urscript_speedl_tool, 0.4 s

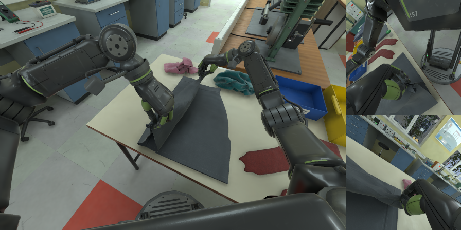R 155 421 588, -25 96 11, -80 -27 54, 0, tips 18 50 119, 19 62 126, 4 54 123, -12 53 122, -28 54 109. L -54 337 241, -17 98 8, -89 -19 42, 0, tips 18 -49 121, 31 -57 125, 3 -56 124, -13 -52 122, -28 -54 109. Base. Head -8 52. Camera 516, 0 79 61, 100 0 0

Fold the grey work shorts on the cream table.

speedl(in_tool([0.006, 0.033, 0.009, 0.00, 0.00, 0.00]), a=5) # right
rq_move(255) # right
set_thumb([0.000, 0.000, 0.000]) # right
set_index([0.000, 0.000, 0.000]) # right
set_middle([0.000, 0.000, 0.000]) # right
set_ring([0.000, 0.000, 0.000]) # right
set_little([0.000, 0.000, 0.000]) # right
speedl(in_tool([0.000, 0.000, 0.000, 0.00, 0.00, 0.00]), a=5) # left
rq_move(255) # left
set_thumb([0.000, 0.000, 0.000]) # left
set_index([0.000, 0.000, 0.000]) # left
set_middle([0.000, 0.000, 0.000]) # left
set_ring([0.000, 0.000, 0.000]) # left
set_little([0.000, 0.000, 0.000]) # left
set_base([-0.018, -0.025, 0.000])
set_head([0.00, 0.00])
